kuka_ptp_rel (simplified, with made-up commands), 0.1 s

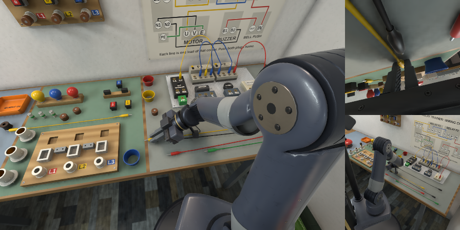R joints -34 27 108 62 59 55, 270 350 16, -37 67 -65, -88 -48 0, 10. Torso joints 327. Base. Head 20 52. Camera 11 180 545, 58 21 -79, 34 -94 0

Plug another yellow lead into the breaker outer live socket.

PTP_REL {A1 0.16, A2 -1.10, A3 -0.74, A4 -1.65, A5 0.83, A6 1.55}
GRIP(0.0)
